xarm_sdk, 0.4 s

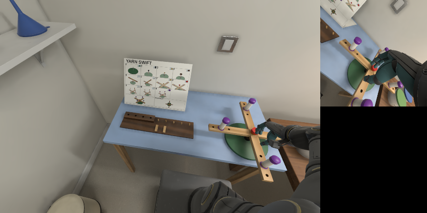R 315 -183 213, -1 0 -100, 100 -1 -1, 37, tips 13 15 105, 18 64 106, 3 65 106. Base. Camera 15 171 683, 64 11 -76, 17 -99 0
arm.set_servo_cartesian([314.8, -182.6, 212.5, -179.4, -0.2, 89.5])
arm.set_gripper_position(385)
arm.move_thumb(12.9, 15.3, 104.8)
arm.move_index(17.8, 64.2, 105.5)
arm.move_middle(3.3, 64.6, 105.6)
base.move(0.0, 0.0, 0.0)

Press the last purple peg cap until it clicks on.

arm.set_servo_cartesian([373.0, -82.8, 222.1, -180.0, -0.1, 87.9])
arm.set_gripper_position(418)
arm.move_thumb(13.0, 13.3, 104.7)
arm.move_index(17.8, 65.5, 105.5)
arm.move_middle(3.3, 65.9, 105.5)
base.move(0.2, 0.0, 0.0)
